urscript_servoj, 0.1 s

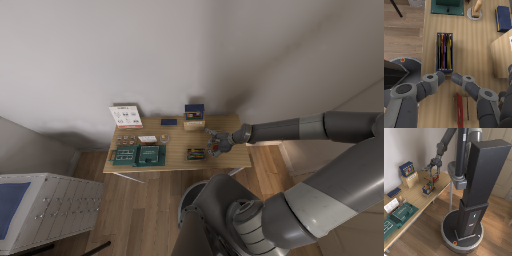R joints 19 46 51 138 -10 17 -16, 280 295 173, -30 46 -84, 77 63 7, 11, tips 0 -18 175, 30 115 165, 0 16 178, -30 115 164. Torso joints 908. Base. Head 40 61. Camera -10 199 939, 37 31 -87, 64 -77 0
servoj([0.3231, 0.8056, 0.8825, 2.4103, -0.1740, 0.2976, -0.2751])
rq_move(237)
set_thumb([0.000, -0.018, 0.175])
set_index([0.030, 0.115, 0.165])
set_middle([0.000, 0.016, 0.178])
set_ring([-0.030, 0.115, 0.164])
set_torso([0.908])
set_base([0.000, 0.000, 0.0000])
set_head([0.6995, 1.0643])

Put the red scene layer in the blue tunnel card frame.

servoj([0.4185, 0.8315, 0.8737, 2.3217, -0.2460, 0.4467, -0.3834])
rq_move(234)
set_thumb([0.000, -0.019, 0.176])
set_index([0.030, 0.124, 0.158])
set_ring([-0.030, 0.123, 0.158])
set_torso([0.907])
set_base([0.000, 0.000, 0.0003])
